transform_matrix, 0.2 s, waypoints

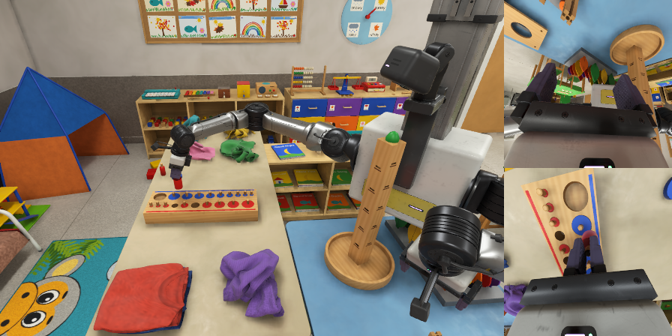R 404 -739 157, 20 -20 -96, -70 -71 0, 11. L 381 161 287, -40 7 -91, -18 -98 0, 94. Base. Camera 885 141 754, -63 -59 -51, -69 73 0
right matrix: 0.684 -0.702 0.197 0.404 -0.673 -0.712 -0.201 -0.739 0.281 0.005 -0.960 0.157; gripper: 0.011
left matrix: 0.900 -0.176 -0.399 0.381 -0.163 -0.984 0.068 0.161 -0.405 0.004 -0.915 0.287; gripper: 0.094
base: 0.000 0.000 0.000

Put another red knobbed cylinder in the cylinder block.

right matrix: 0.685 -0.702 0.196 0.405 -0.674 -0.712 -0.198 -0.689 0.279 0.003 -0.960 0.155; gripper: 0.000
left matrix: 0.905 -0.177 -0.386 0.381 -0.163 -0.984 0.069 0.162 -0.392 0.000 -0.920 0.287
